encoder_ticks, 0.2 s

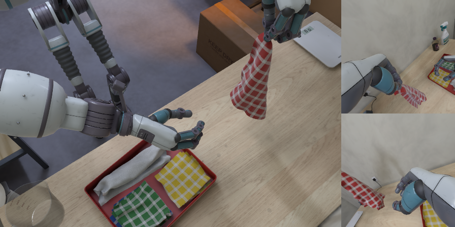R joints 141 39 -131 107 141 12 39, 787 37 1086, 0 91 -40, 100 0 -1, 26, tips 21 35 153, 30 81 155, 6 81 155. L joints 147 50 -95 92 92 -74 30, 800 230 1310, 1 -1 -100, -97 25 -1, 0, tips 19 -52 153, 28 -62 154, 6 -66 154. Torso joints 430. Base. Camera 1067 -233 1790, -41 29 -87, 58 81 0
3657,2490,561,3269,3653,2188,2496,26,21,35,153,30,81,155,6,81,155,3726,2612,965,3096,3093,1211,2391,0,19,-52,153,28,-62,154,6,-66,154,430,0,0,2048

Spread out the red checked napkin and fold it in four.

3657,2490,561,3269,3652,2187,2496,26,21,35,153,30,81,155,6,81,155,3725,2612,965,3096,3093,1211,2391,0,25,-84,138,29,-42,144,7,-54,148,430,0,0,2048
